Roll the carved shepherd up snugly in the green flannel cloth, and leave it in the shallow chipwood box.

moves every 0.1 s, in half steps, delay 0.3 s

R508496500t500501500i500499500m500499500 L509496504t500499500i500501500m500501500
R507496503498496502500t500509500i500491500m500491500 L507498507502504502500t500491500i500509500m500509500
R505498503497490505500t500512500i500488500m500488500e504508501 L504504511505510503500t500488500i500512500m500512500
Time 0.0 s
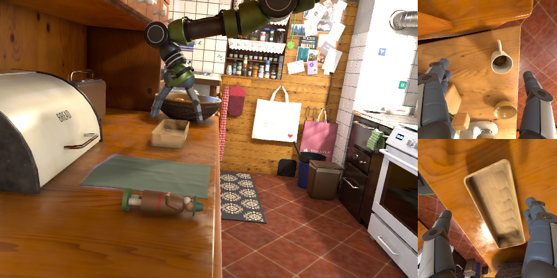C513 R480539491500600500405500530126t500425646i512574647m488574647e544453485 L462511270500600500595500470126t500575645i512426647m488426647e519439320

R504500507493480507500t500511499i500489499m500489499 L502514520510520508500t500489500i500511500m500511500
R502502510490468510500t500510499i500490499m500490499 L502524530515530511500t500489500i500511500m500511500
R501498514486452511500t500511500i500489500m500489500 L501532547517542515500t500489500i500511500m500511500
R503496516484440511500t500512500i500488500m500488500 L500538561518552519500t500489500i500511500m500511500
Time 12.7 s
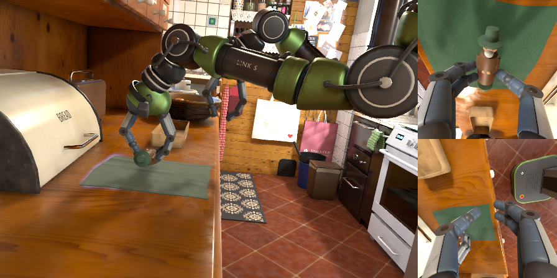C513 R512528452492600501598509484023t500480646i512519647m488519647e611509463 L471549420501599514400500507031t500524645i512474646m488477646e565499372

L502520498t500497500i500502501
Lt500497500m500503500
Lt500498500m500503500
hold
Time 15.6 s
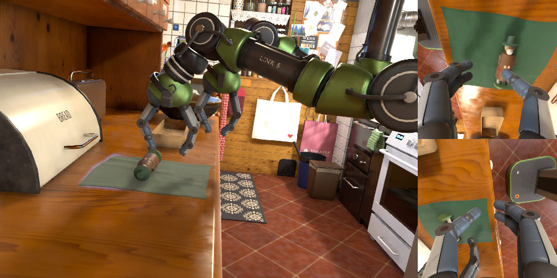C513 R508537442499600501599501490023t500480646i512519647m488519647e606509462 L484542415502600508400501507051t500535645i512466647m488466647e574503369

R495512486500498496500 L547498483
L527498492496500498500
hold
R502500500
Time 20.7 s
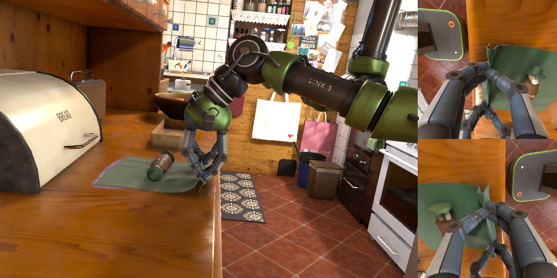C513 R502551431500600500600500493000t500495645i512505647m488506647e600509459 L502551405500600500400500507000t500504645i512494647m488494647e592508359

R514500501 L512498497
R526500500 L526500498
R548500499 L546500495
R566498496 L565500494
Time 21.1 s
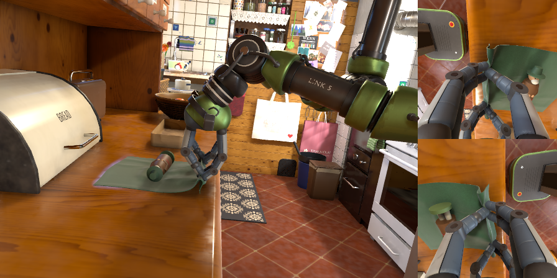C513 R502551431500600500600500493000t500495645i512505647m488506647e600509459 L502551405500600500400500507000t500504645i512494647m488494647e592508359

R578498497 L575498493
R578496497 L575496493500500502500
R558490498502500504500 L550488495500500504500
R530482500502500506500 L520480497500500506500
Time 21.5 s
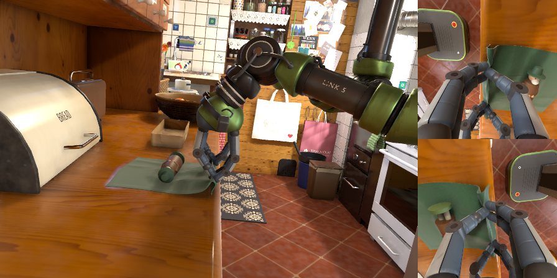C513 R510551430500600500600500493000t500495645i512505647m488506647e605509461 L509551404500600500400500507000t500504645i512494647m488494647e597509356

R490470501501500510500 L482468501499500510500
R458462505501500512500 L454462503501500514500
R435458506501500516500 L436458504501500518500
R429462508501500518500 L428464503501500518500
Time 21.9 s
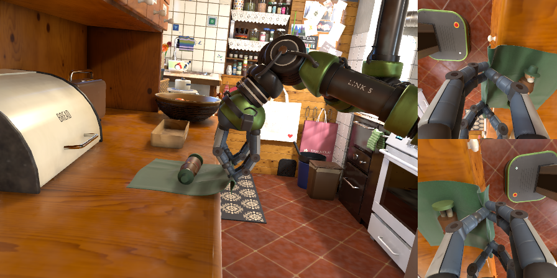C513 R519549430497600500600503493000t500495645i512505647m488506647e614509465 L517549404497600501400497507000t500504645i512494647m488494647e604509352

R427470507501500518500 L426474503501500518500
R427482507501500518500 L428486503501500516500
R429496508 L432498504
R434510506501500508500 L436508502499500508500
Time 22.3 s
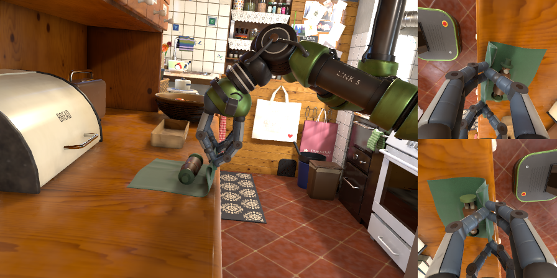C513 R508543431488599501599512493000t500495645i512505647m488506647e610509463 L505542405488599501401488507000t500504645i512494647m488494647e600509355

R444518504 L444516502
R454520505 L454520501
R470518504 L470518500
R482512503 L482514499
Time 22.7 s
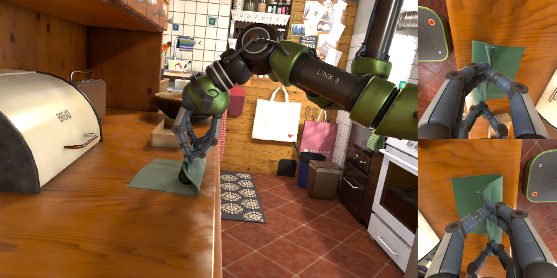C513 R495542432482598501598518493000t500495645i512505647m488506647e603509460 L493542405482598501402481508000t500504645i512494647m488494647e594509358

R492506501 L494508500
R498502502
hold
hold
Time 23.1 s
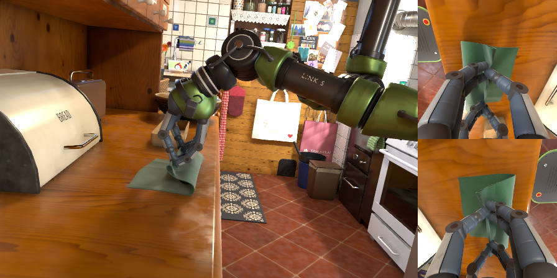C513 R490545432481598501598519494000t500495645i512505647m488506647e598509459 L488545406481598501402481508000t500504645i512494647m488494647e590508360

R502498502t500516491i500486493m500485493 L502496500t500483490i500514493m500514493
R502494504500500502500t500498498i500503498m500503498 L502494502t500502497i500497498m500497498
R501490508t500479501i500517500m500517500 L502490506500498502500t500524500i500478499m500483499
R501486510500500504500t500472501i500524500m500524500 L501486508500498504500t500530501i500472500m500476500
R501484510500500504500t500472501i500528500m500526500 L501484512t500528502i500475501m500474501
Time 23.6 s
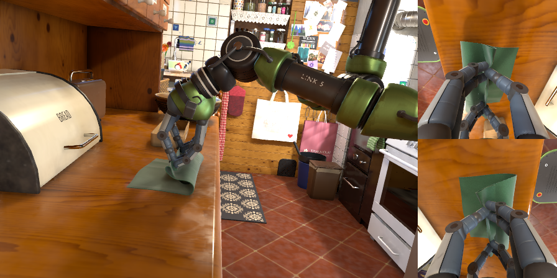C513 R489546432481598501598519494000t500495645i512505647m488506647e597509458 L487546406481598501402481508000t500504645i512494647m488494647e589508361

R501484510502500504500t500485500i500518500m500517500 L501482512502500504500t500514500i500487500m500484500
R505486508502500504500 L505486508502500504500
R510488507502500506500i500503500m500503500 L510488507502500506500
R518492503499500508500 L518494503500500506500
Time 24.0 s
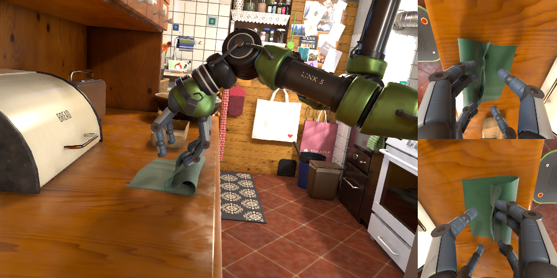C513 R489544433479598501598521493039t500470646i512526647m488526647e598509459 L487544407479598501402479507042t500531646i512470647m488473647e589508361

R524494502499500508500 L524494502499500508500
R528498498499500508500 L530498498501500508500
R530500498501500508500 L530498496501500508500
R524500498 L524500498502500506500
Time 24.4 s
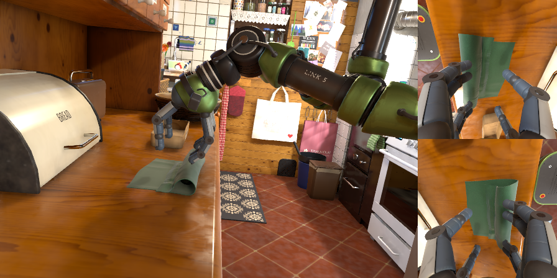C513 R490542435476597502597524494054t500464646i512535647m488535647e601509460 L488542408476597502403476507053t500536646i512465646m488465646e590508361

R518500499502500504500 L518500499500500504500
R508498499
R506500498500500502500 L504500500500500502500
hold
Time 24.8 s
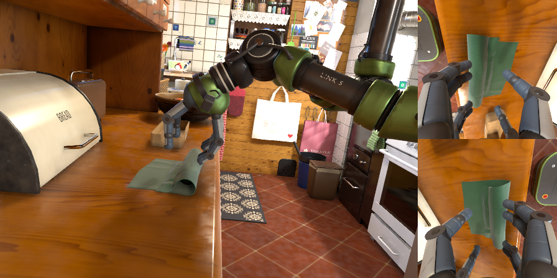C513 R495542435472596502596528494054t500464646i512535647m488535647e607509462 L493541408472596502404472506054t500536646i512465646m488465646e595509358

hold
R502498500
R502500500
R504506498 L504504496
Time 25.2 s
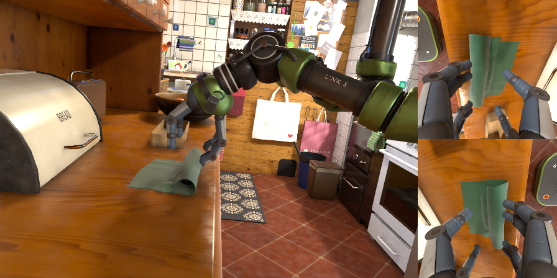C513 R495542435471596502595529494054t500464646i512535647m488535647e608509462 L494542408471596502405471506054t500536646i512465646m488465646e597509357

R508514495500502500500 L506514494500502500500
R510528493 L508530493
R510540493 L508542495
R508546497500502500500 L506546496500502500500
R506546498 L504546498
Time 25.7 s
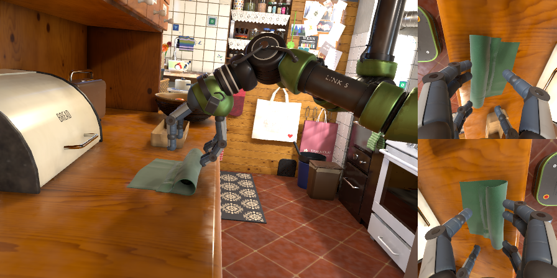C513 R496543434471596502595529493054t500464646i512535647m488535647e609509462 L494543408471596502405471507054t500536646i512465646m488465646e597509357

R502536500 L502536498
R502526500 L502526498
R502514500 L502512500
hold
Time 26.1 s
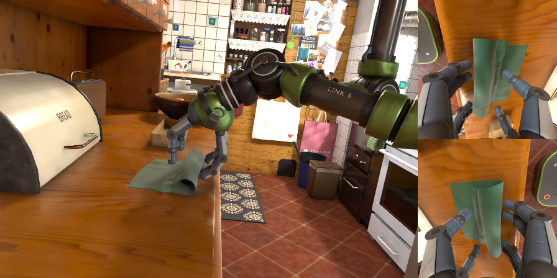C513 R497550433471596503595529492054t500464646i512535647m488535647e610509463 L495550407471596502405471508054t500536646i512465646m488465646e599509355

hold
L502498500
hold
Rt500504500i500496500m500496500 Lt500496500i500504500m500504500
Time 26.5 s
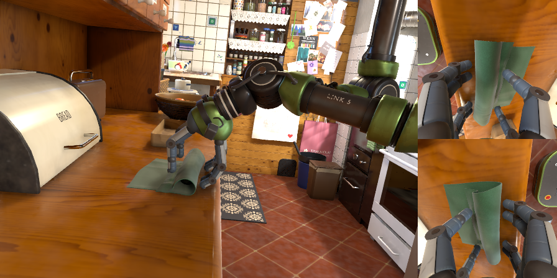C513 R497554434471596503595529492054t500464646i512535647m488535647e610509463 L495554407471596502405471508054t500536646i512465646m488465646e599509355

Rt500505500i500495500m500495500 Lt500495500i500505500m500505500
Rt500505500i500495500m500495500 Lt500495500i500505500
Rt500506500i500495500m500495500 Lt500495500i500505500m500505500
Rt500505500i500495500m500495500 Lt500495500i500505500m500505500
Rt500506498i500496499m500495499 Lt500499500i500501500m500501500
Rt500518494i500486497m500485496 Lt500491498i500507499m500506499
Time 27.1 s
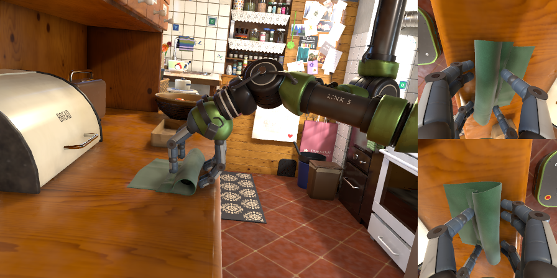C513 R497554434471596503595529492046t500468646i512531647m488531647e610509463 L495554407471596503405471508046t500532646i512469647m488469646e599509355

Rt500528489i500479494m500477493 Lt500482494i500514496m500513496
Rt500523492i500483495m500480494 Lt500477492i500517495m500517495
R498498500499500492500t500518494i500487496m500483495 L500500500499500492500t500483494i500510497m500515496
R494500500497500482500t500516495i500488497m500484496 L496500500499500482500t500491498i500505499m500510498
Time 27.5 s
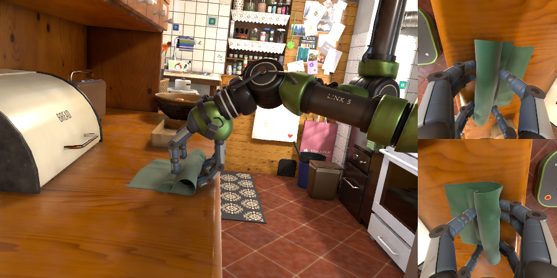C513 R497554434471596503595529492038t500472645i512527646m488529647e610509463 L495554407471596502405471508037t500528645i512473646m488473646e599509355

R488500501496502468500i500489497m500485496 L490502501498498466500t500497500i500501500m500506499
R484500501497502456500 L486502501497498454500i500500501m500505499
R482500501495500446500t500515495 L484504501495500446500t500497500
R480502501496500442500t500515496m500485497 L482506501494500441500t500497500
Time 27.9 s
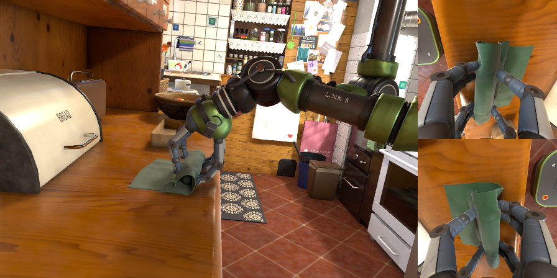C513 R497553434475597502596525492036t500474644i512525646m488528647e608509462 L495553407474597502404474508031t500524644i512478645m488473646e597509356

R482504501496500442500i500489497 L482506501494500439500
R484504499496502444500t500515496m500484496 L484506501496500442500t500498500i500500499m500504500
R488504499495502454500 L490506499497500452500
R492504499496502466500m500484496 L494504498498500466500i500501500
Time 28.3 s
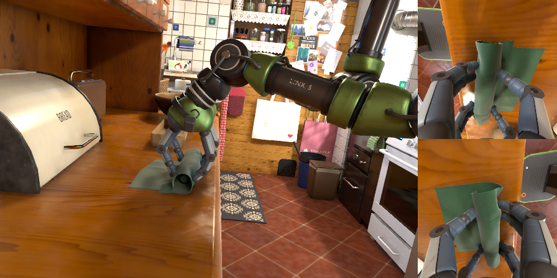C513 R495553434503600500600497492036t500474644i512525646m488529647e592508457 L492553407502600500400502508033t500525644i512477646m488473646e583506364

R498502500499500480500 L498502498497500480500t500496499i500502500m500506499
R502502498t500514496m500484496 L502500498t500495499i500503500m500507499
Rt500513496i500490497m500485496
Ri500491498 Lt500496499
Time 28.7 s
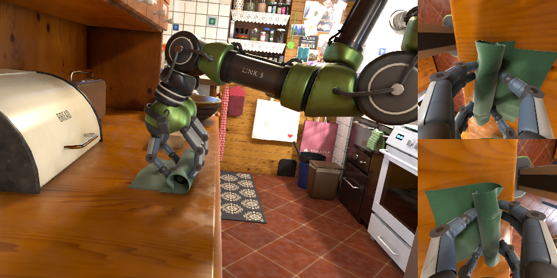C513 R492554434532595497594468493036t500475644i512525646m488530647e575503454 L490554408532595498406532508034t500525645i512476646m488472647e567500370

Rt500512497m500485497 Li500502500m500506499
R502500500500502500500 Lt500497500i500501500m500505499
Rt500511497i500492498m500486497 Lm500504499
Rt500505499i500497499m500492498 Lt500501500i500497500m500501499
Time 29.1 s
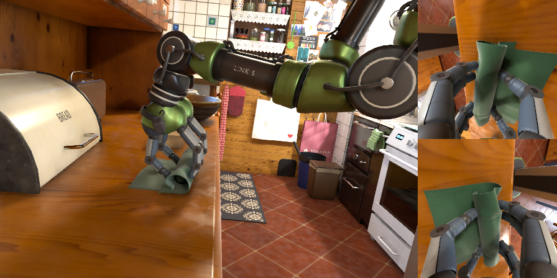C513 R493554434536593497593464493035t500475644i512525646m488530647e573502454 L490554407536593497407536508034t500525645i512476646m488472647e565499371

Rt500496501i500504500m500499499 Lt500505500i500493500m500497500
Rt500491502i500508501m500503500 Lt500508500i500492500m500496500
Rt500491501i500508501m500503500 Lt500507500m500496500
Lt500506500
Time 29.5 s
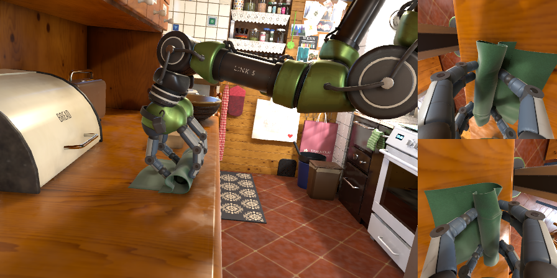C513 R493554434536593497593464493035t500475644i512525646m488530647e573502454 L490554407536593497407536508035t500526645i512476646m488472647e565499371

Ri500502500 Lt500505501
Lt500505501
R500498500500500502500t500498500 L500498500
R498492500500500504500 L500492500502500504500
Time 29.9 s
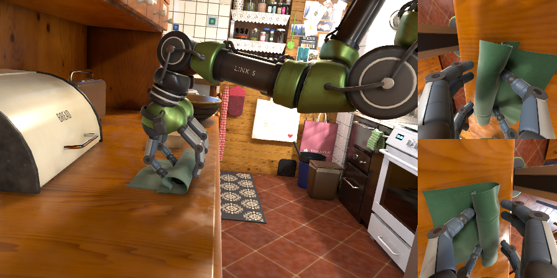C513 R493554434536593497593464492048t500467645i512532647m488532647e573502454 L490554407536593497407536508046t500532645i512468647m488468647e565499371

R498482500501500510500 L498482500501500510500
R498468500503500520500 L498470500503500522500t500503500
R498462500504500532500t500501500 L496462500502500532500t500499500
R498464500503500544500 L498464500503500544500t500498500
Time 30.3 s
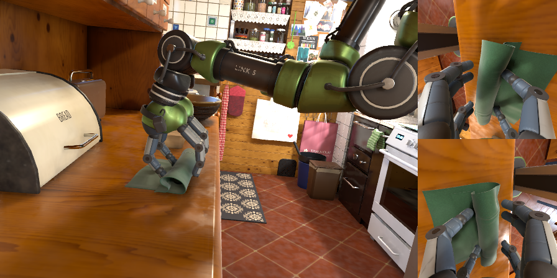C513 R492553434534594497594465492050t500466645i512533647m488532647e573502454 L490553408534594497407535508050t500535646i512468647m488468647e565499371

R498470500505500552500 L498468500505500552500t500497500
R496476500504500558500 L498476500504500558500
R496480500506500561500 L496480500504500560500
R494484500504500562500 L494484500504500560500
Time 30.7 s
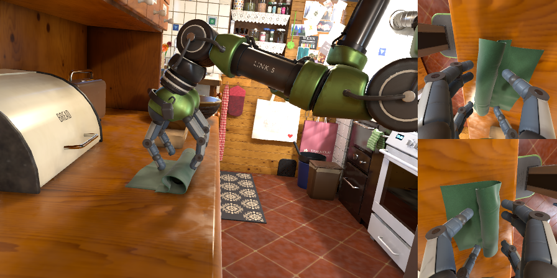C513 R491548434515599499599485492050t500466645i512533647m488532647e580505455 L489548408515599499401515508050t500535646i512468647m488468647e572502368

R496486500504500556500 L496486500504500556500
R498488500503500544500 L498488500505500544500
R500492498502498530500 L500492500504500530500
R500496500
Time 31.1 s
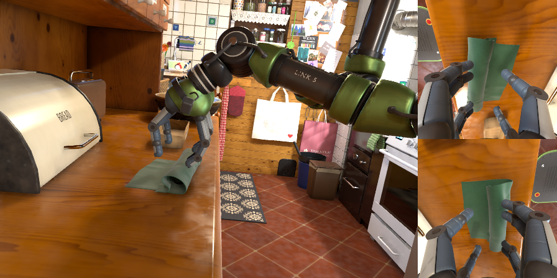C513 R489544434479598502597521492049t500466645i512533647m488532647e596508458 L487544408479598501402479508049t500534646i512468647m488468647e587507362

hold
L500498500500500502500
hold
hold
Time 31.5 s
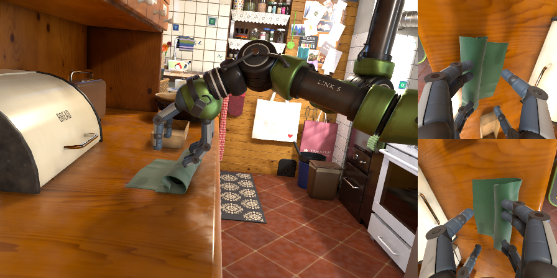C513 R488543434463593503593537493049t500466645i512533647m488532647e605509461 L486543408463593503408463507049t500534646i512468647m488468647e595509358

R504500498500502502500t500506500i500493500m500493500 Lt500493500i500507500m500507500
R504500498t500512500i500488500m500488500 L502500500500502502500t500488500i500512500m500512500
R504502498502502504500t500512500i500488500m500488500 L502502498500502504500t500487500i500512500m500512500
R504500498502502504500t500503499i500497499m500498499 L502504498500504504500t500496499i500503500m500503500
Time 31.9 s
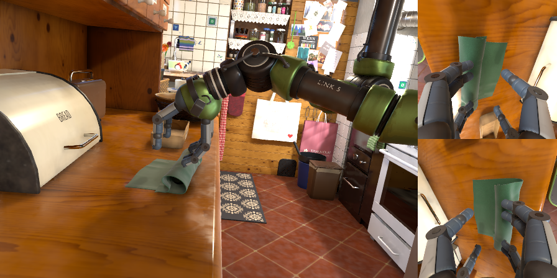C513 R488543434463593503592537493049t500466645i512532647m488532647e605509461 L486543408462593503408462507048t500534646i512468647m488468647e595509358

R506502498502504506500t500513496i500489497m500490497 L502502498500504504500t500486495i500511497m500511497
R506500498500504506500t500502500i500498500m500498500 L502502498502504506500t500496499i500503499m500503499
R506502498500504506500t500512496i500490497m500490497 L504502498502502506500t500487496i500510497m500510497
R506502498500504506500t500498502i500501501m500500501 L504502498502502506500t500504502i500499501m500499501
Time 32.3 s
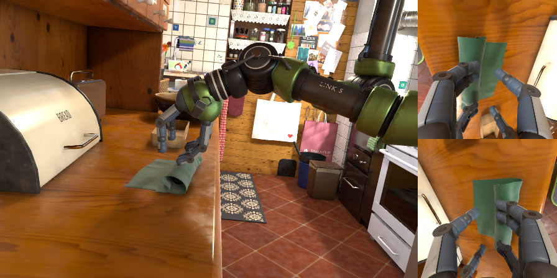C513 R488543434461592504592539492028t500477645i512522646m488522646e606509462 L486543408461592504409461509026t500522645i512478647m488478647e596509357

R506506498t500505499i500496499m500496499 L502504500500502506500t500497500i500503500m500503500
R506510500502502504500t500512495i500490497m500490497 L502510500500504504500t500507503i500496502m500496502
R504514500t500496502i500502502m500502502 L502514500
R502516500i500505502 L502516498
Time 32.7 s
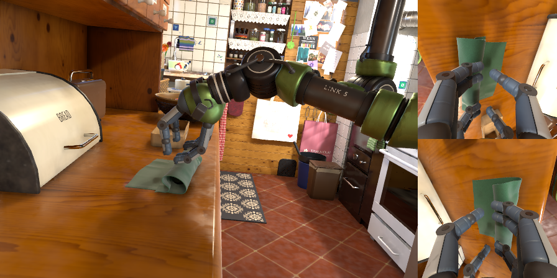C513 R489544434458590505590543489014t500485644i512515645m488516645e608509462 L486544408458591505410458510012t500514643i512485645m488485645e597509356

R502512498t500490504m500507503
R500506500i500504501 L502506500
R494504500m500504501 L496504500500500502500
R486504501500500502500i500504501m500505501 L486506501500500504500m500497501
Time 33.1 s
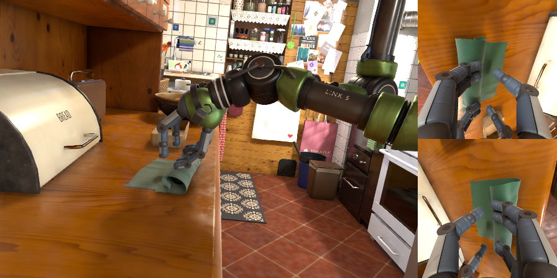C513 R489546434456590506589544489015t500483645i512515646m488515646e609509463 L486546408457590506411456512019t500519646i512482646m488483646e598509356

R472506502501500508500i500505501m500506501 L470506504501500508500
R462508506501502516500 L460508505501500516500m500495502
R462506506502502528500i500506502m500507502 L462506504502498528500
R470504506504502536500 L470502502504498538500m500493503
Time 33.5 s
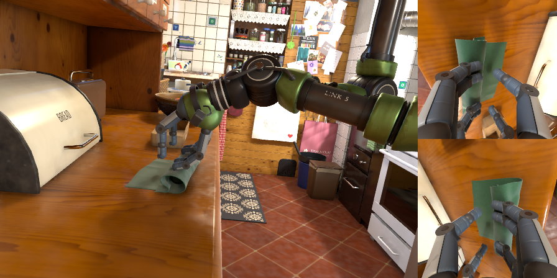C513 R488546434456589506589545489017t500481645i512515646m488515646e608509462 L485546408455589506411455512018t500519646i512482646m488485645e598509356

R478502505507500545500m500508503 L476500502505500544500m500492503
R480502503507500545500 L478500503505502544500m500491503
R468508504506498538500i500504501m500508502 L468506506504502536500
R456512505504498526500m500509502 L455510507502502526500m500491502
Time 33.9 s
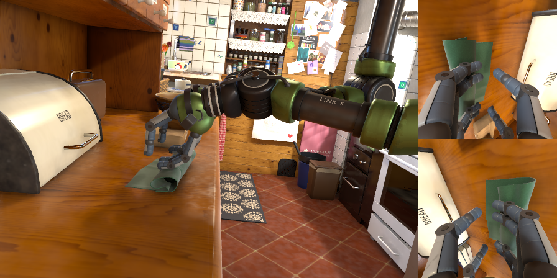C513 R481546435442581507580558489019t500481645i512518647m488515646e607509462 L478546408442581507420441509018t500519646i512482646m488485646e597509357

R445512507503498516500 L447510509501500516500m500490502
R448508505m500510502 L447506507m500489502
R460496503500500500500m500510502 L462494504500500502500m500489502
R478482501498500494500i500503500 L476480498498500496500m500490502
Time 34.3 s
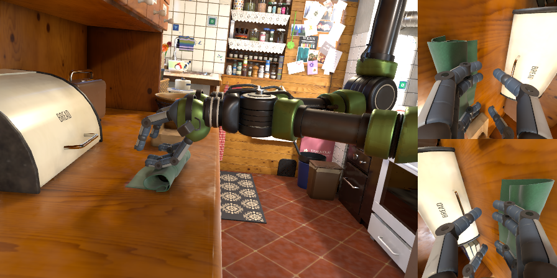C513 R475545436427567509567574492019t500481645i512518647m488515646e607509462 L471545409427568509433426508018t500519646i512482646m488486646e597509357

R496474500499500484500 L496472496499498484500m500492501
R512472497498498474500i500499499 L510470495498496474500m500496500
R522480495496496464500i500497499m500496499 L522478493496494462500m500505499
R526488494495494456500m500494498 L526488494495494454500m500507498
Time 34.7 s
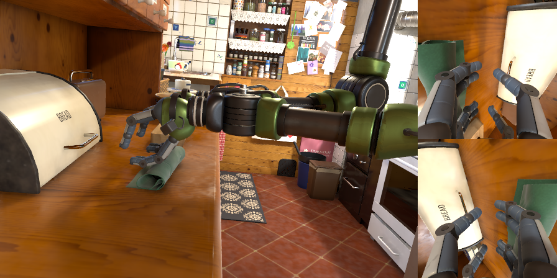C513 R468545436428569509568573492024t500481645i512521647m488524648e601509460 L465545410427568509433427508022t500519646i512482646m488476648e591508360

R525492492495492456500m500494499 L526494496495494456500
R519496491496492464500m500496499 L520498497496496462500m500504499
R514498493498494476500i500499500 L514498499498498476500
R508498497 L508498499499500488500
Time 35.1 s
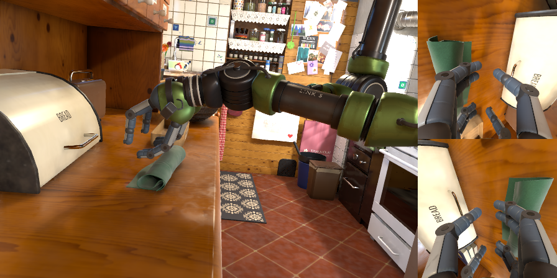C513 R472542436444583506582556492022t500481645i512519646m488521647e600509459 L468541409444583505418444507021t500519646i512482646m488479647e589508361

hold
hold
hold
hold
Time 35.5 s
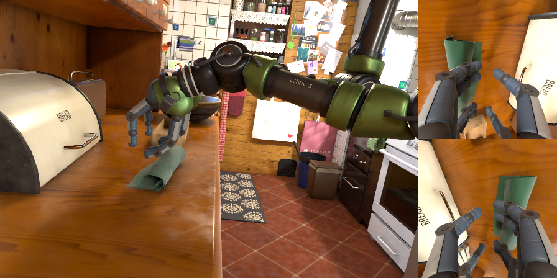C513 R474542435456590503589544494020t500481645i512518646m488518646e596508458 L470542408456590503410456506020t500519646i512482646m488482647e586507363

hold
hold
hold
L502498500
hold
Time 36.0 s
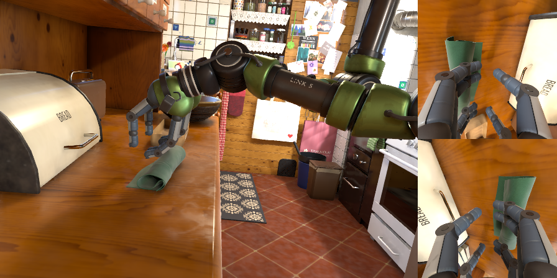C513 R474541435456590503590544494020t500481645i512518646m488518646e596508458 L471542408456590503410456507020t500519646i512482646m488482647e586507363

hold
R510502499500504500500 L510504501500502500500
R520508499500506500500 L518508499500506500500
R530516498500510500500 L528518498500510500500
R532522498500510500500 L530522498500510500500
R524522498 L524524500500508500500
R514520499 L512518501
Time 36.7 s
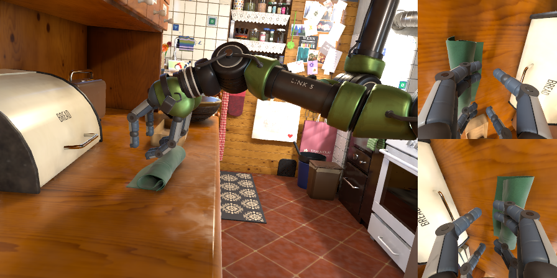C513 R475542435456590504589544492020t500481645i512518646m488518646e597509459 L472542409456590504410456508020t500519646i512482646m488482647e587507362

L504512500
R500508500
R492508501i500504501m500503501 L494506500m500496501
R484508503502500502500i500505502m500505502 L484506501500500504500m500494502
